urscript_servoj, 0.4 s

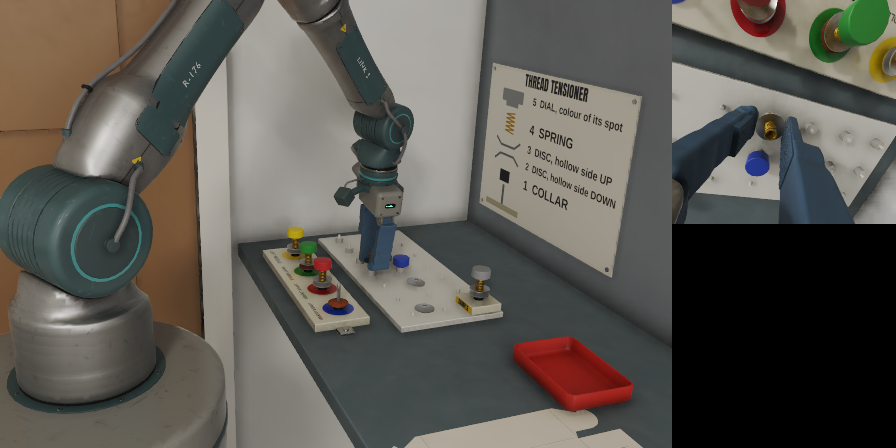R joints 19 39 100 10 38 22, 587 -167 41, 9 8 -99, 76 64 12, 31. Torso joints 124. Base. Camera -549 -507 517, 89 32 -33, 34 -94 2
servoj([0.3379, 0.6726, 1.7411, 0.1767, 0.6711, 0.3917])
rq_move(169)
set_torso([0.124])
set_base([0.000, 0.000, 0.0000])

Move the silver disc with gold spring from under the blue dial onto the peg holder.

servoj([0.3423, 0.6872, 1.7460, 0.1945, 0.6497, 0.3709])
rq_move(183)
